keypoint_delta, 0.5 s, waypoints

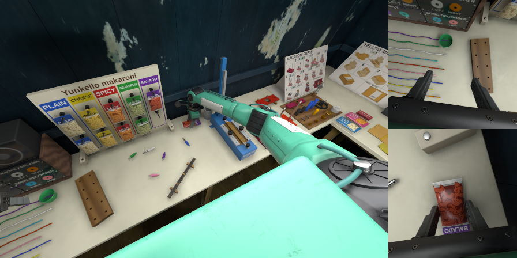R -13 731 643, -15 99 -5, -28 1 96, 50. L -540 514 114, -15 94 31, 90 0 43, 73. Base. Camera 747, 1 78 63, 100 -1 0

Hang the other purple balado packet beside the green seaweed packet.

R502460492499503512497497502 L500500500 B500500500
